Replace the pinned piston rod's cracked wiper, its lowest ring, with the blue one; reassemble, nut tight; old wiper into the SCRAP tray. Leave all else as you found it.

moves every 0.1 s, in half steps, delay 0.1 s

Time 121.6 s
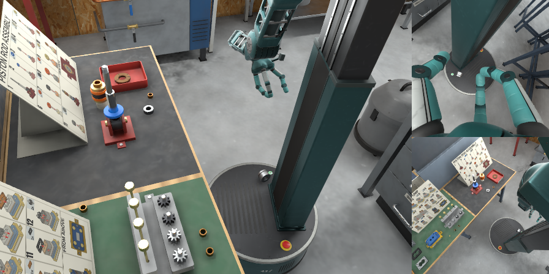C547 R573713515531567432409500459042t500428653i507504652m493504652e551643490

R500542498e500542500
R500542500e500542500
R498540500e500542500
R498538500e500542500
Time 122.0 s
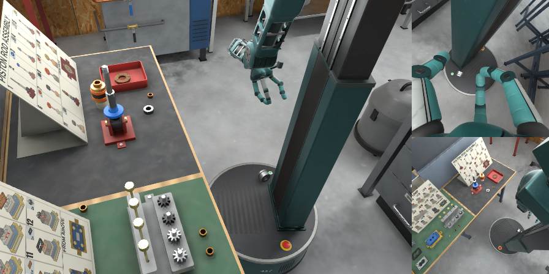C547 R573722515531567432409500459042t500428653i507504652m493504652e551652490

R500540500e500540500
R500540500e500540500
R500540500e500540500
R500540500e500540500
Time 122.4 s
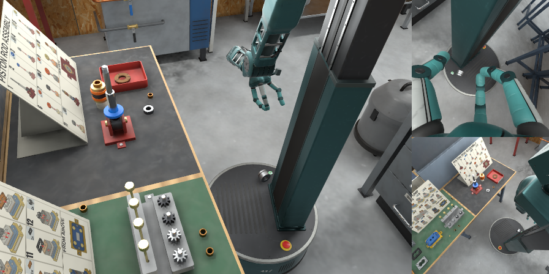C547 R573731515531567432409500459042t500428653i507504652m493504652e551661490

R500542500e500540500
R500542500e500542500
R500540500e500542500
R500538500e500542500
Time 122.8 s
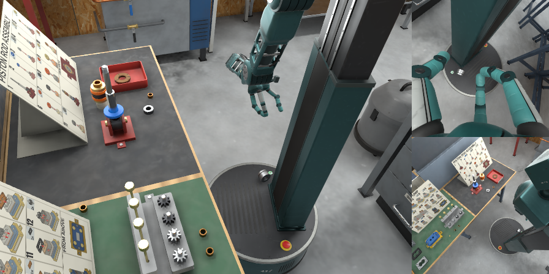C547 R573739515531567432409500459042t500428653i507504652m493504652e551669490

R500542500e500540502
R500544500e500540502
R500540500e500542500
R500538500e500542498
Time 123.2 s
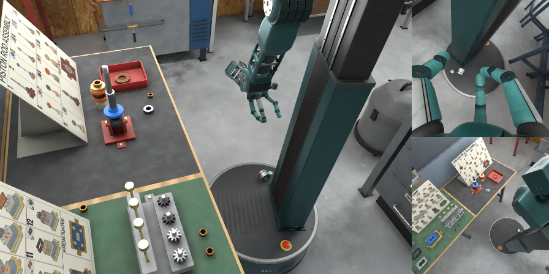C547 R573749515531567432409500459042t500428653i507504652m493504652e551680490

R500540500e500542500
R500540500e500542500
R500542500e500542500
R500542498e500542500
